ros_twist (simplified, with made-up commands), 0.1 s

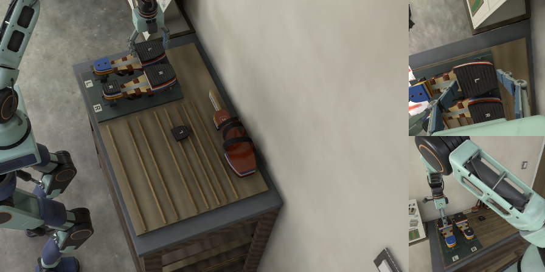R 565 213 122, -1 -1 -100, 100 -1 -1, 106. Base. Camera 191 -1049 1612, 24 48 -84, 93 -37 5

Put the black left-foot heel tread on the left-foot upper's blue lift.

twist: {linear: {x: -0.001, y: -0.004, z: 0.052}, angular: {x: 0.00, y: 0.00, z: 0.00}}
gripper: {position: 0.106}
cmd_vel: {linear: {x: 0.000, y: 0.000}, angular: {z: 0.00}}
